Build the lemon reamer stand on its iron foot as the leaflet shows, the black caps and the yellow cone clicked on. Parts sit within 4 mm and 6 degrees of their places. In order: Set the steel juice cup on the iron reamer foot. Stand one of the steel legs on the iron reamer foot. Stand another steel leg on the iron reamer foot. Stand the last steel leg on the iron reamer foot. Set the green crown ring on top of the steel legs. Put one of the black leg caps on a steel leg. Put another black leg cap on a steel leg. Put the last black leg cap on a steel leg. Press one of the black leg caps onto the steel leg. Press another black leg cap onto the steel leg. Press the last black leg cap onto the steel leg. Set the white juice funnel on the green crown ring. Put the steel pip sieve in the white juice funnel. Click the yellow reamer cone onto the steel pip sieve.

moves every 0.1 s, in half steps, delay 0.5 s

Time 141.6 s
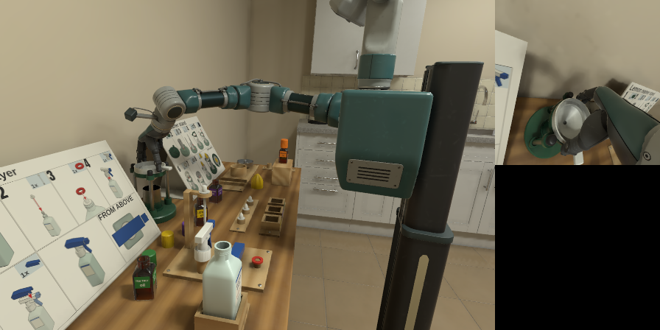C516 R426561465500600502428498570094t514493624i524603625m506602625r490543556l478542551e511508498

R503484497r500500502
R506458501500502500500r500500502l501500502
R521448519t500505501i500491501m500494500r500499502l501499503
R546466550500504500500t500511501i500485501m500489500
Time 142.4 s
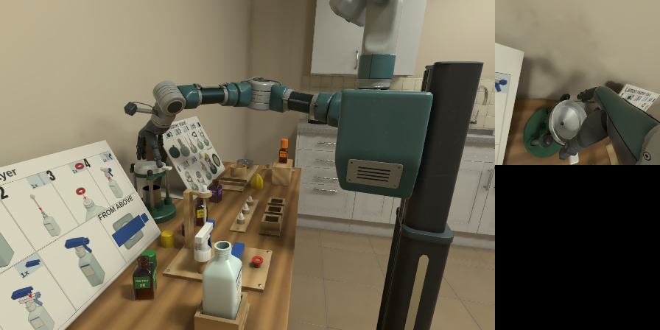C516 R426556465499600502429498570096t515488623i523605624m506606625r490540565l478539557e511507498

R570518587499508498500t500502498i500488500m500488500e574510569
R569518588500506500500t500507499i500493500m500488500e577512564
R567518590502506499500t500510500i500495500m500489500e582516560
R566520591502508499500t500511500i500496500m500495500e580514551
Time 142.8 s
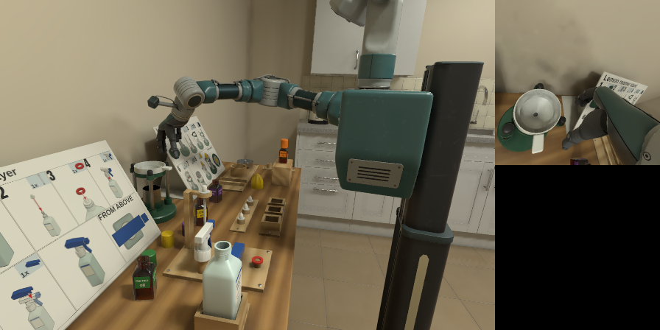C516 R439554481499600502432498573071t515503627i523587625m506591625r490540566l479539559e521504512

R562518593499508498500t500511500m500497500e583512546
R561518595499508498500t500506500i501500500
R559518596500508500500t500503499i500497499m500496499r500500499
R557520596500508500500t500502500i500499500m500499500r500500499
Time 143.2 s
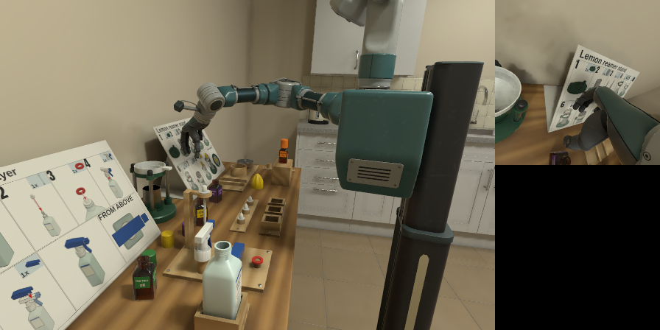C516 R453558499499600501436498576051t515508625i523573625m506575625r490540566l479539559e536506527

R555520597502506499500t500503500m500499500r500500499
R552518599502506499500t500509499i500497500m500497499r500500499l500501499e573510518
R550516601500508500500t500501500i500501500m500501500r500500501l500500501e567508513
R550518601500508500500t499500500r500500501l500500501e564510510
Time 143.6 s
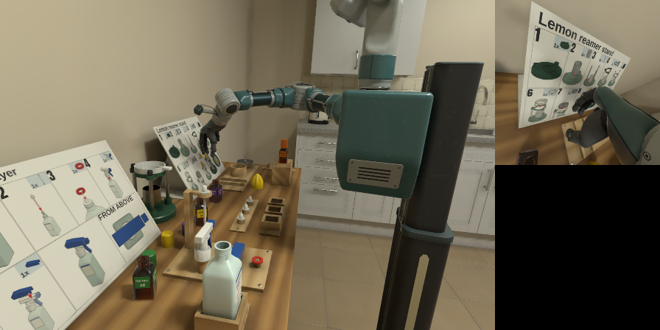C516 R466562519500600501440499580036t515519625i524571625m506571625r490540566l479539559e554509537

R549518602500508500500e559510506
R544518603501508502500
R540516604501508502500
R540518604500506500500
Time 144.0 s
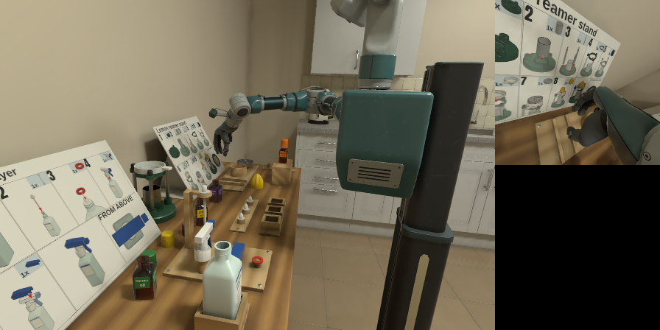C516 R476566540500600501444499583028t515525624i524568625m506568625r490540565l479539559e570512542

R538518605500506500500
R537518606501508502500
R534516606503508500500e502500499
R534518606503508500500
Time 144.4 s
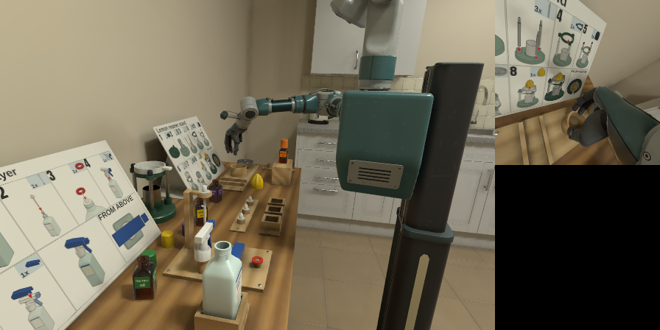C516 R485570561500600500448500586032t515523624i524570625m506570625r490540566l478539560e582514544

R529522597503506500500
R526534580500506500500
R516534551500504500500
R507528525501504502500
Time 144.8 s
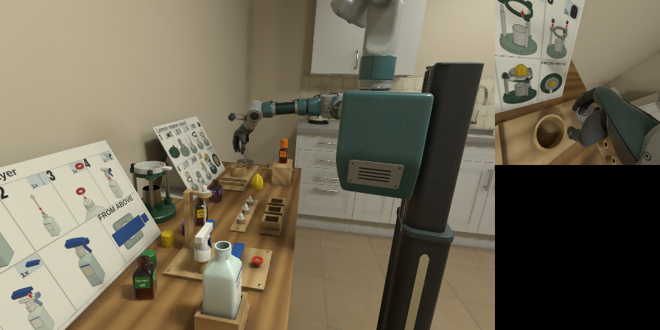C516 R492575584500600500453500588032t515523624i524570625m506570625r490540566l478539560e587517544

R504518505
hold
hold
hold
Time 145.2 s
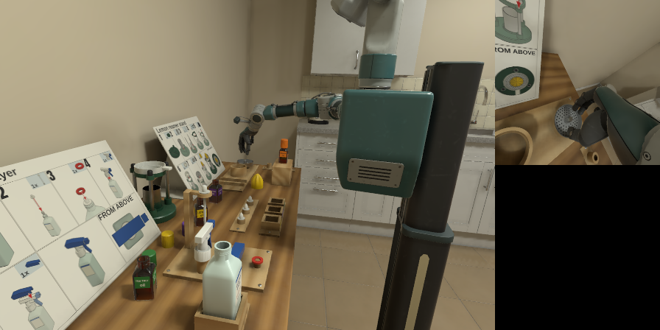C516 R498581603500600499457501590032t515523624i524570625m506570625r490540566l478539560e584517544

R500522500
R500542503t500503500i500498500m500498500
R500546503t500505500i500495500m500495500
R500530500
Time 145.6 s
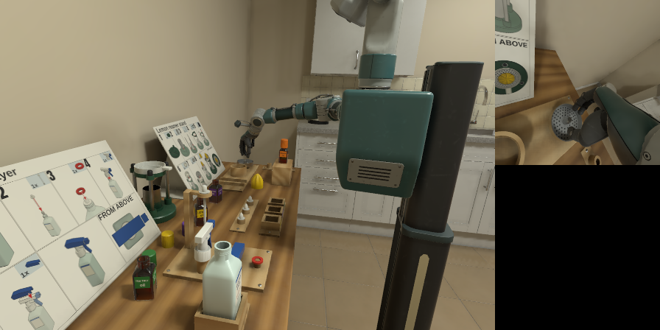C516 R498584605500600500458500591032t515523624i524570625m506570625r490540566l478539560e583519544

R502514496t500504500i500495500m500495500
Rt500504500i500495500m500495500
Rt500504500i500495500m500495500
Rt500504500i500495500m500495500
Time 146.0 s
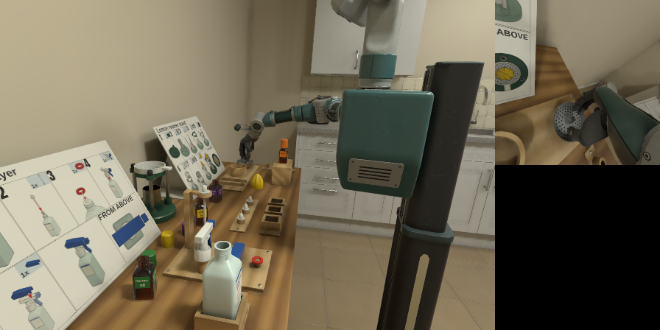C516 R498590605500600500458500591029t515525624i524569625m506569625r490540566l478539560e581520544

Rt500504500i500495500m500495500
Rt500504500i500495500m500495500
Rt500499500i500499500m500495500
Rt500503499i499498499m500499499
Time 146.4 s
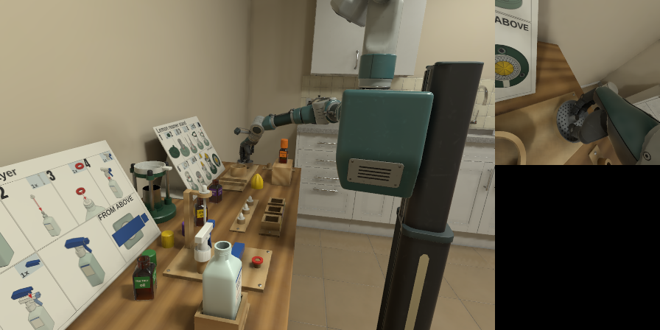C516 R498593605500600500458500591017t515530624i524562625m506562625r490540566l478539560e580522544

Rt501509497i499496498m500498498r500500498l500500498
Rt501513496i499495498m500497498r500500497l501500497
Rt501511497r500500497
Rr500500497l501501497
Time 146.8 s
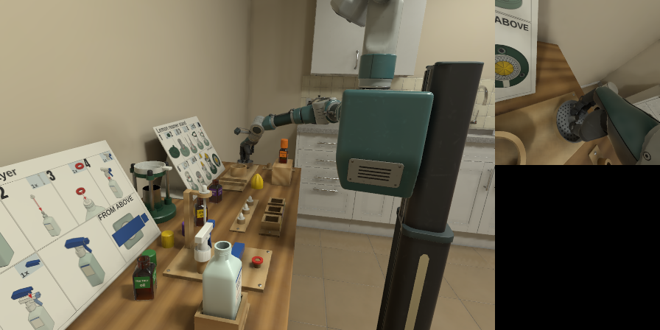C516 R498593605500600500458500591010t515532625i524558626m506557626r490540566l478539560e580522544

Rr500500497
Rr500500497l501501498
R498484491r500500497l500500498
R492458481
R480440459r500501497l500500498
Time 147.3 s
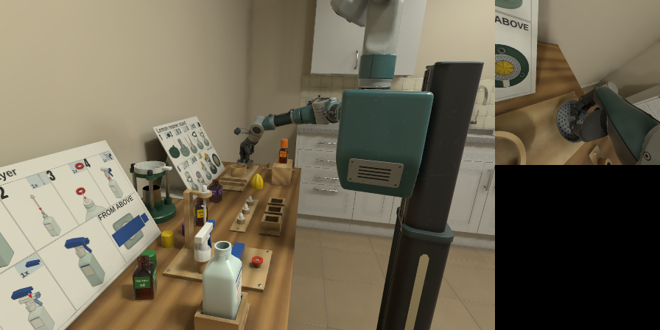C516 R498593605500600500458500591008t515534624i524558625m506557625r490540564l479539557e580522544

R466438432500502500500e501478502
R455446413e489480499
R451452404t501510497i499494498m499495497r500501499l500501499e479482499
R451456401t502512496i499493498m499494497
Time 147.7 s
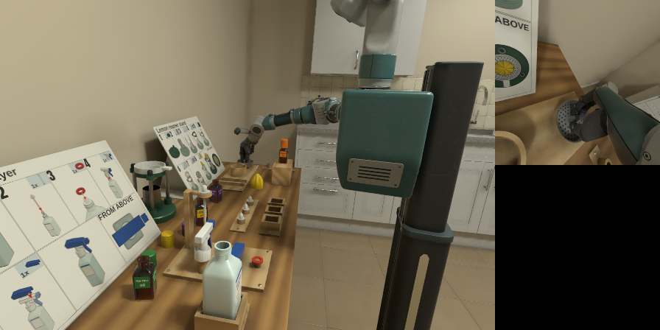C516 R498592605500600500458500591008t515534624i524558625m506557625r490540560l479540554e581522544

R450458399t502513496r499501499l500501499
R450458399499502498500i498492498r499501499l500501499
R450460399i498492497
R448462401e450484492
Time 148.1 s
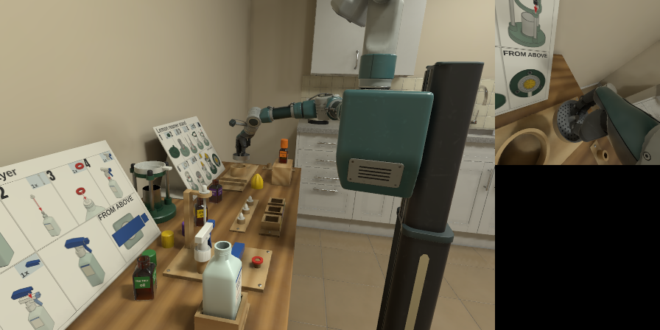C516 R492581593499600500458499591008t515534624i524558625m506557625r490541558l479540552e582518544

R450464399500502500500e444476488
R448464398
R448466398
R448466398
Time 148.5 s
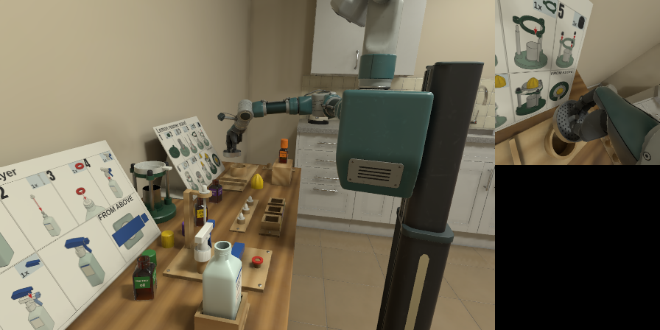C516 R482572574500600500459500591007t515535624i525558626m505556624r490542557l478541551e576515543

R450468399
R448470398498502501500e429482470
R448470398e423476462
R448472398
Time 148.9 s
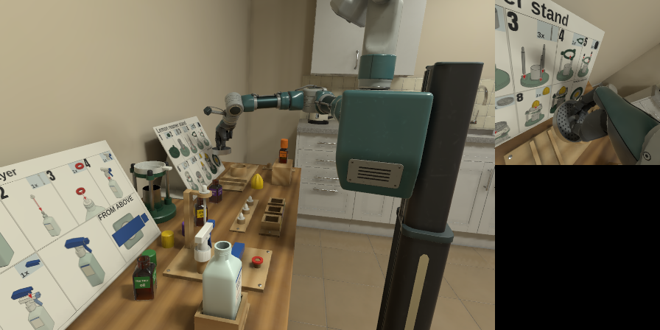C516 R471565554500600501460499592007t515535624i524558625m505556624r490542556l478542551e565511541

R448474398
R448476398499502498500
R447476396
R449478395500502500500e426486434
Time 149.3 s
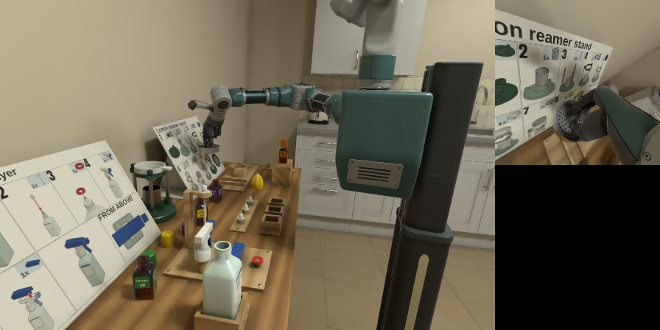C516 R461559533500600500461500592007t515535624i524558625m505556624r490542556l478542551e551508536

R449480395e429486428
R448480398e432486422
R447480396
R447482396501502502500
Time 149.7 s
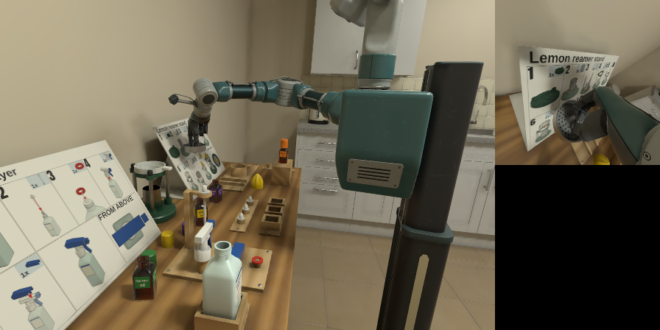C516 R450553513500600500462500592007t515535624i524558625m505556624r490542556l478542551e536505526

R449488395
R453500404
R462514420
R475524446e474514442
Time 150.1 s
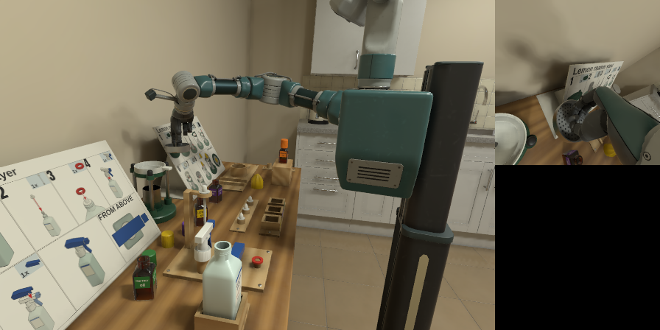C516 R440550492500600500463500593007t515535624i524558625m505556624r490542556l478542551e521502512

R490526475e487508472
R499518493e497506493
Re500506500
Rt500512496i498491497m501496498r500501499
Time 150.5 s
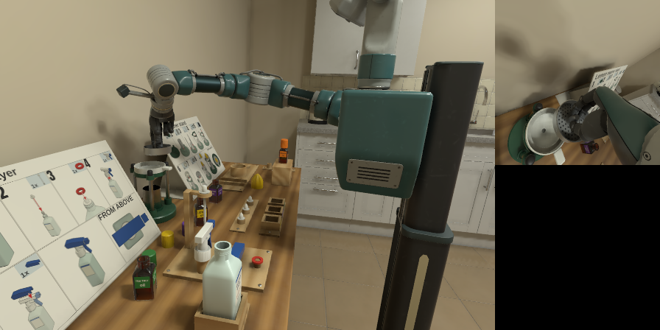C516 R429548471500600500464500593007t515535624i524558625m505556624r490542556l478542551e509502493

hold
R502498499500502500500
hold
hold
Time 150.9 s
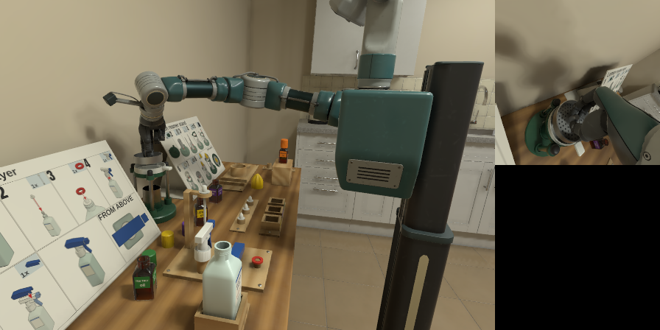C516 R425553464500600500464500593007t515535624i524558625m505556624r490542556l478542551e506504486

R503500497
R505504496503500503500
R507508497505500506500
R507510499t502512496m499495498
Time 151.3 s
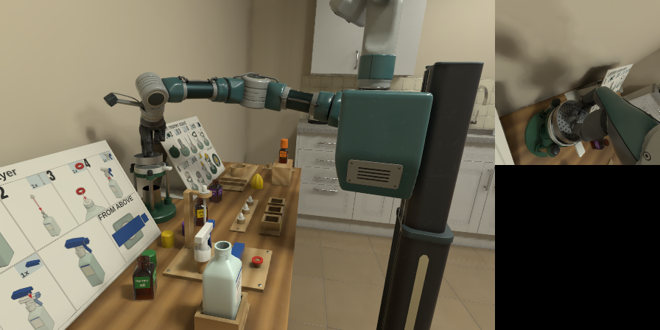C516 R425553464500600500464500593007t514535624i525557625m507557625r490543556l478542551e506504486

R504510499504500502500
R502510499
R502510496
R503508497
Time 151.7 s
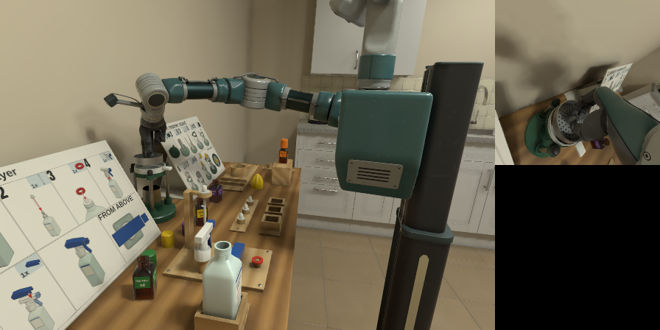C516 R426553464498600501464498593007t514535624i525557625m507557625r490543556l478542551e506504486

R502508499
R502508499
R500508497
R502508496
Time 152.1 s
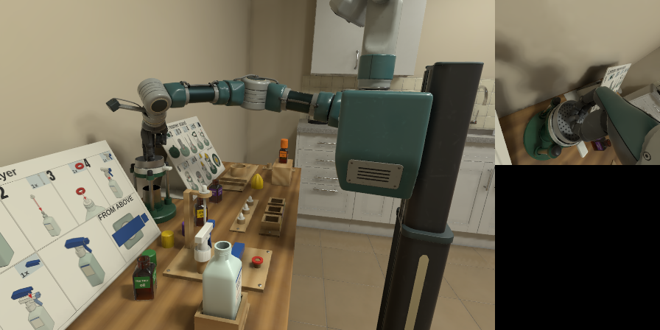C516 R426556464497600503464496593007t514535624i525557625m506556625r490543556l478542551e506505487

R502508496
R503506497
hold
R502504499
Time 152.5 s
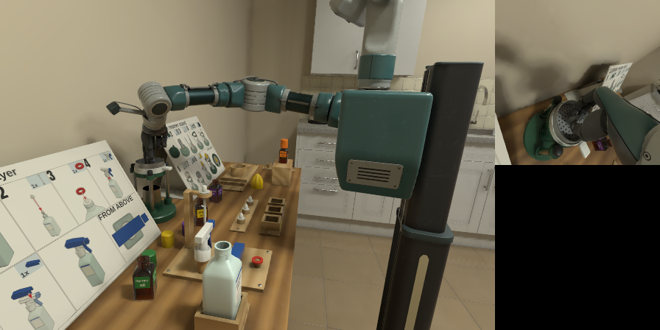C516 R426558465497600503464496593007t514535624i525557625m506556625r490543556l478542551e506506487

hold
hold
R502500499t503511497m500496499
R502498499t501505499i499496499m500498500
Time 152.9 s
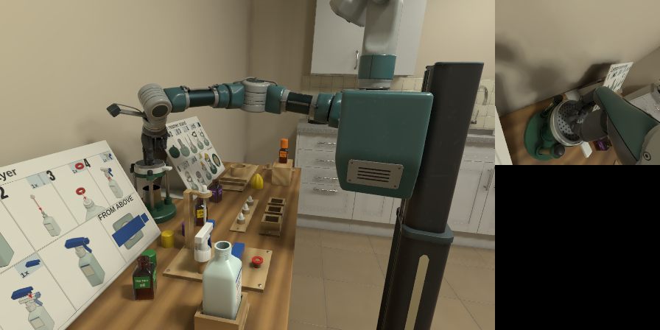C516 R426559464497600503464496593007t514535624i525557625m506556625r490543556l478542551e506507487

R503496497t500499500i500501500m500501500
hold
Rt500499500i500502500m500502500
R500498497t500498500i500502500m500502500
Rt500496500i500504500m500504500
Rt500491500i500510500m500511500r500498504l500498504
Ri499509500l500499503
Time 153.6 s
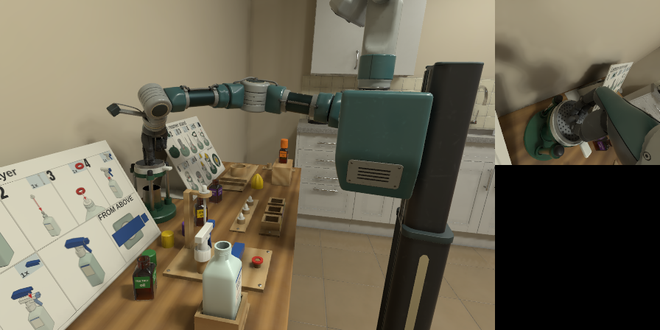C516 R426558464497600503464496593010t514533624i525559626m506557625r490543556l478542551e506507487

Rm500507500r500498507l501498506
Rt501498500l501500503
R503492497m500501500r500500504l500500503
R503470497r500500502l500500502
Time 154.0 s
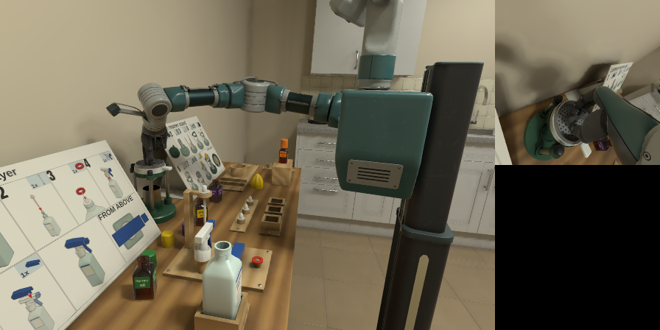C516 R426558464497600503464496593016t514530624i525562626m506561625r490543556l478542551e506507487

R508450504t500497500i500503500m500503500r500500502
R533454525t500492500i500508500m500509500r500500502
R558474546499500498500t500487500i500513500m500514500l501500501e535480572
R577498564t500486500i500514499m500514500e550488594
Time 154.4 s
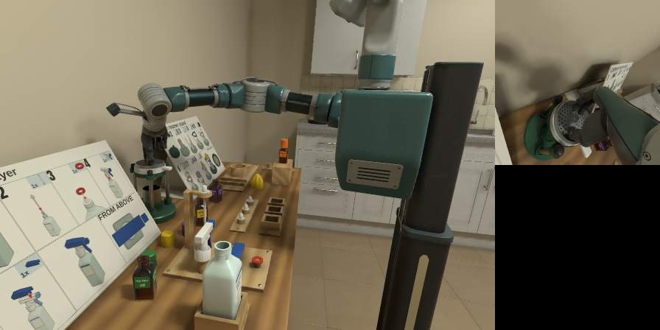C516 R426558464497600503464496593031t515524624i524570626m506570625r490540563l478540557e506507487

R582516567499502498500i500509500
R585528567499502498500
R583526564
R583526564499502498500
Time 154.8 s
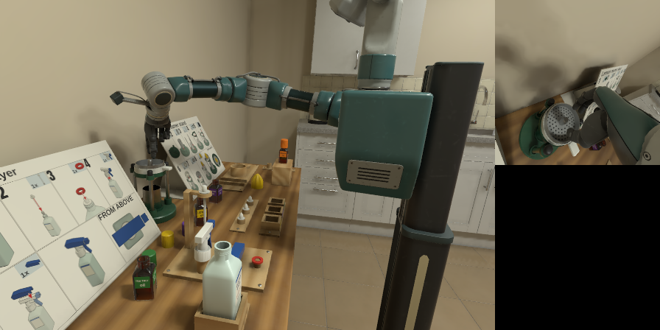C516 R430551467497600504464496593042t515519624i524575626m506576625r490540565l478540558e508503490

R583526564e573508575
R584528566497502497500
R584526566
R583526564
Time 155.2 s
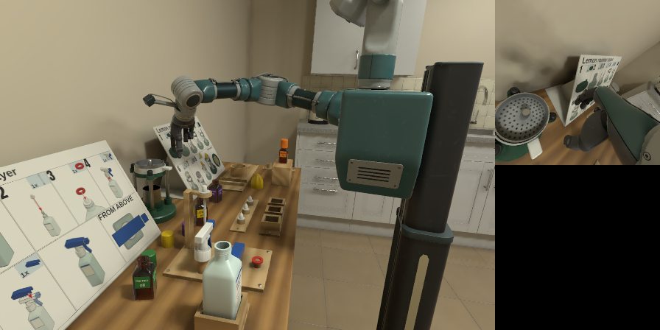C516 R446554482497600503465497594065t515507624i524587626m506587625r490540566l479540559e519503509

R583526564500500497500
R583526564e593514548
R584526566500502497500e599510543
R582524567499502498500
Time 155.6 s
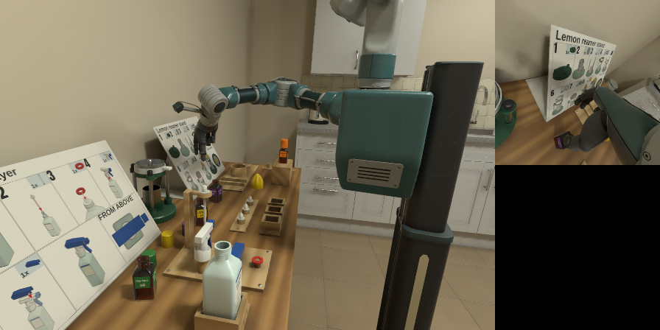C516 R463559496497600501466498594065t515507624i524587626m506587625r490540566l479540559e533505525

R581526566
R581526566
R583528564
R583528564499502498500
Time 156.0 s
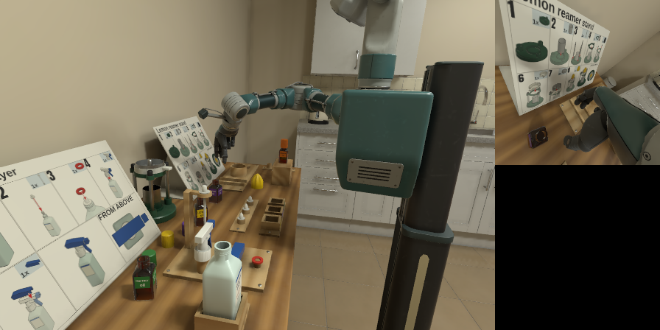C516 R480565510499600501466498594065t515507624i524587626m506587625r490540566l479540559e552509536

R577530561
R564536551
R547538536
R525534518
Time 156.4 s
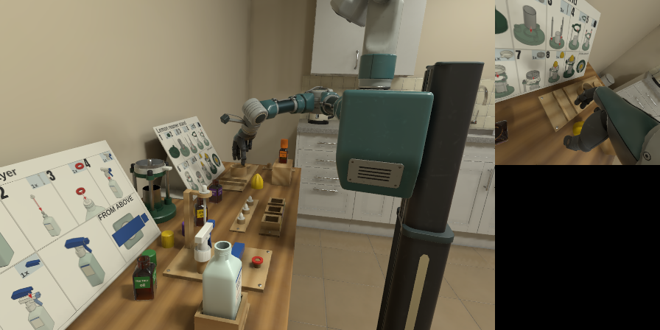C516 R496570524499600500467499594065t515507624i524587626m506587625r490540566l479540559e573512543

R509524505
R502512499
hold
hold
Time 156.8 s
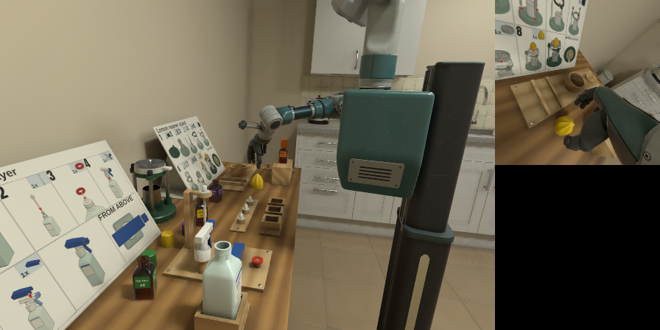C516 R511577536500600499468500595065t515507624i524587626m506587625r490540566l479540559e594517543

R500502497
R502520499
R502542499
R502554499e484504503
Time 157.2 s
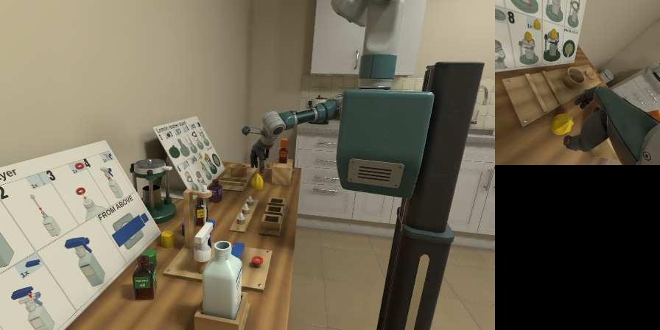C516 R512582538500600499468500595065t515507624i524587626m506587625r490540566l479540559e598518543

R502554499t500504500i500499499m500497500
R500540497t500506500i500497499m500495500
R502528496t500506500i500496500
R502512499t500505500i500494500m500495500
Rt500504500i500494500m500495500
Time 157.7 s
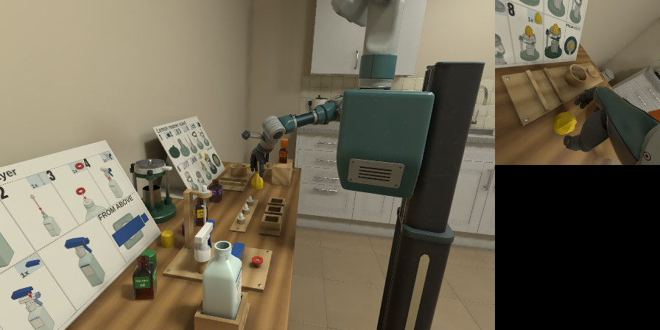C516 R512587538500600499468500595065t515507624i524587626m506587625r490540566l479540559e597519543

Rt500504500i500495500m500495500
Rt500504500i500495500m500495500
Ri500495500m500495500
Rt500505500i500498500m500498500
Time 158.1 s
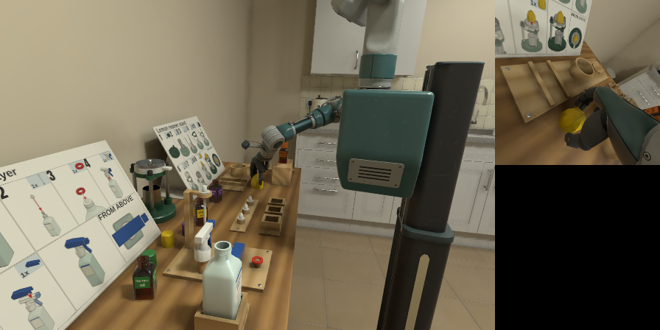C516 R512595538500600500468500595056t515512624i524583625m506582625r490540566l479540559e595520543

Rt501519497i499493499m500493498r500500498l500500498
Rt503532492i498486498m500487496r500500497
Rt503535490i498483497m500484495l500500497
Rt503536489i498481496m500481494r500500497
Ri498480496r500500497l501501498
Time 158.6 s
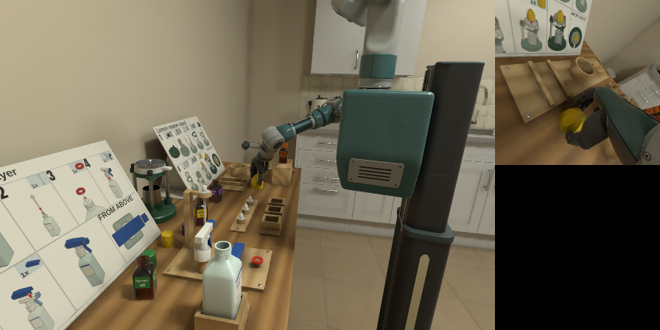C516 R512595538500600500468500595047t515515624i524576625m506576625r490540566l479540559e595520543

Rl501501498
Ri498481496r500500497l500501498
hold
R499496496r500501497l500500498
R492474491500498500500
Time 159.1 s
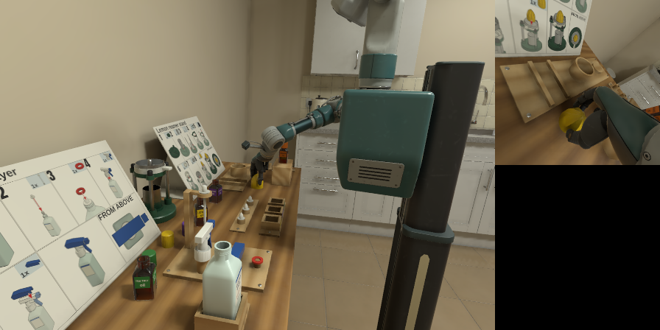C516 R512595538500600500468500595043t515518624i524576625m506576625r490540563l479540556e595520543

R482448481500492500500r500501498l500501498
R461432465502486499500
R443428448502482499500
R428432440500482500500r500501499
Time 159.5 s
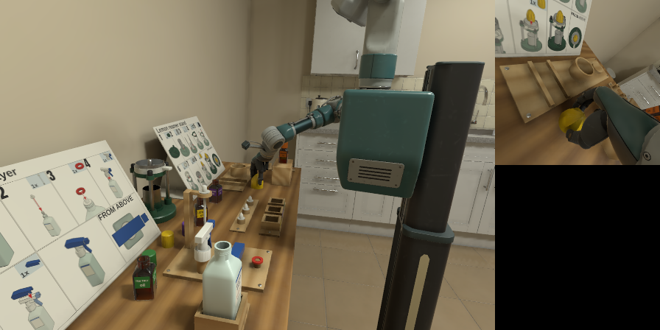C516 R512595538500600500468500595043t515518624i524575626m506576625r490540559l478541554e595520543

R427436438500482500500e428476499
R426440437500482500500e421470494
R425440435500480500500e420470490
R425444435500480500500e422474486
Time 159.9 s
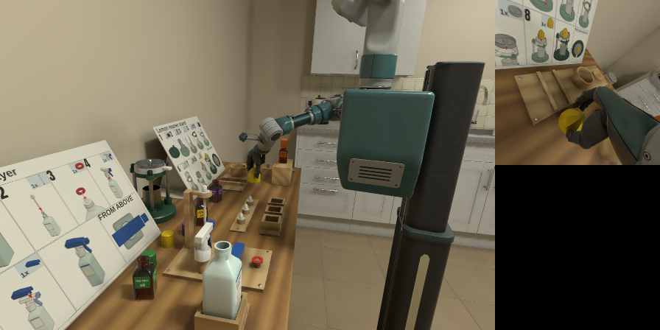C516 R507585533500600500462500592043t515518624i524575626m506576625r490541557l478542551e593518544

R426444434498480501500e422474480
R425446432498482501500e422472476
R423448433500482500500e421474472
R420450433501480502500t505536488r499501499e421474466
